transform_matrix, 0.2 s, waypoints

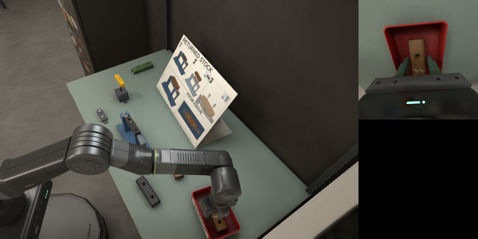R 802 -73 21, 0 0 -100, 96 28 0, 47. Base. Camera 640 -331 865, 7 62 -78, 100 -8 2
matrix: -0.276 0.961 -0.004 0.802 0.961 0.276 -0.001 -0.073 0.000 -0.004 -1.000 0.021; gripper: 0.047
base: 0.000 0.000 0.000

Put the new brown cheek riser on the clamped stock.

matrix: -0.275 0.961 -0.003 0.803 0.961 0.275 -0.002 -0.073 -0.001 -0.004 -1.000 0.040
